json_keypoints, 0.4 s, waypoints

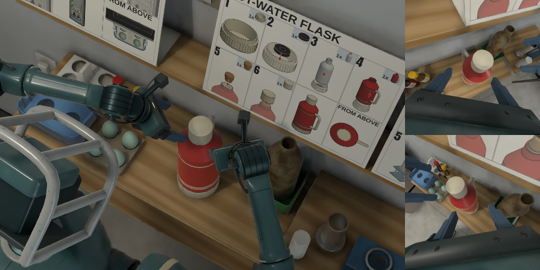R 503 -134 314, 43 43 -80, 72 -70 1, 70. L 506 20 306, 51 -36 -78, -58 -81 0, 90. Base. Camera -223 -440 1665, 46 24 -85, 50 -87 3
{"right": {"points": [451.7, -185.1, 409.3, 470.5, -102.2, 313.4, 535.2, -164.8, 314.1]}, "left": {"points": [445.4, 63.6, 399.6, 474.1, -24.4, 305.6, 538.1, 64.8, 305.8]}, "base": [0.0, 0.0, 0.000]}

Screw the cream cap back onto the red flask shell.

{"right": {"points": [451.8, -185.2, 409.2, 470.6, -102.3, 313.2, 535.3, -165.0, 314.1]}, "left": {"points": [429.2, 96.6, 412.0, 457.5, 8.8, 317.6, 521.5, 98.0, 317.7]}}
